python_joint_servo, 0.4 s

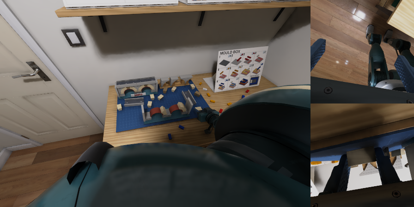R joints -27 2 39 111 45 -37 148, 337 -479 849, 81 -24 -53, 29 96 0, 39. L joints 147 75 -121 130 -64 101 -127, 300 301 1193, 0 0 -100, 0 -100 0, 110. Torso joints 485. Base. Head -26 50. Camera 98 -34 1408, 57 -28 -77, -44 -90 0
right.servo_j([-0.464, 0.033, 0.675, 1.931, 0.777, -0.638, 2.584])
right.gripper.move(0.039)
left.servo_j([2.571, 1.316, -2.105, 2.264, -1.111, 1.764, -2.214])
left.gripper.move(0.110)
torso.move(0.485)
base.move(0.000, 0.000, 0.000)
head.move(-0.461, 0.876)

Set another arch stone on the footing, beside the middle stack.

right.servo_j([-0.447, 0.041, 0.738, 2.099, 0.726, -0.854, 2.670])
right.gripper.move(0.035)
left.servo_j([2.570, 1.315, -2.105, 2.263, -1.111, 1.763, -2.215])
head.move(-0.460, 0.874)
